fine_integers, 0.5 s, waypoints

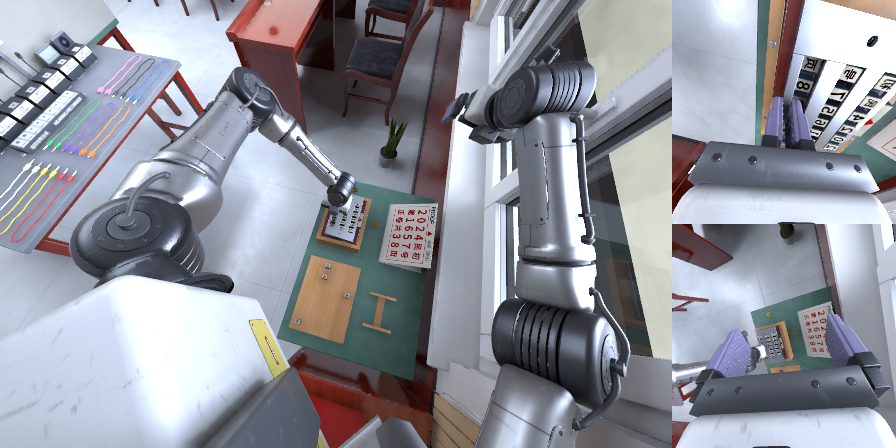R 633 205 517, 35 45 -82, 57 -80 -19, 94. L 380 361 114, -11 13 -99, 65 -74 -17, 8. Base. Head 57 68. Camera 191 48 876, 20 31 -93, 84 -54 0
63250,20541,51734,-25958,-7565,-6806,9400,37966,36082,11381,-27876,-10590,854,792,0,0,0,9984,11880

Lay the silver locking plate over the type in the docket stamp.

63264,20555,51766,-25957,-7565,-6807,9400,38016,36037,11058,-27956,-10610,937,14,-28,-39,3,9979,11880
